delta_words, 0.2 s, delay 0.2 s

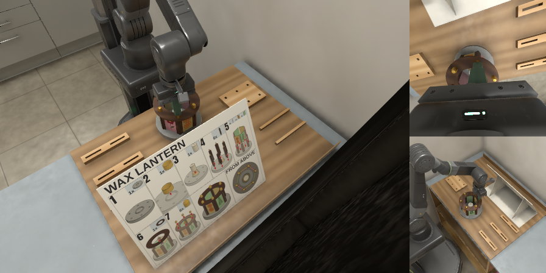R -82 602 504, 0 100 -1, -89 0 -46, 0. Base. Camera 760, 1 83 56, 100 -1 0

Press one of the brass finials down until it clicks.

R left 1 down 2 away 2 tipaway 0
